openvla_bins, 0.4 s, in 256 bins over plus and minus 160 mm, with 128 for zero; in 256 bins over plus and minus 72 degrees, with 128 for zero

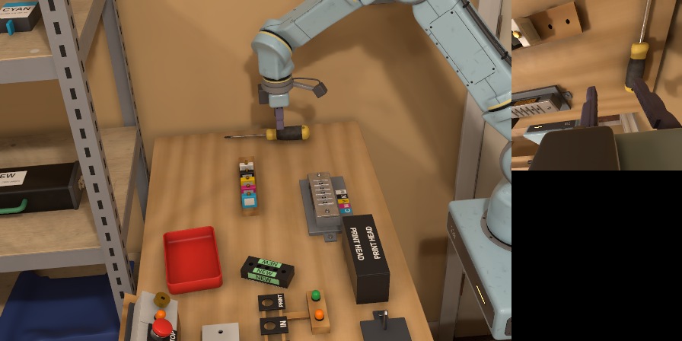R 54 -106 1553, 7 82 57, -6 -57 82, 48. Base. Camera 1755, -7 -82 -57

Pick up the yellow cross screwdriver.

152 118 160 129 139 136 169 128 128 128
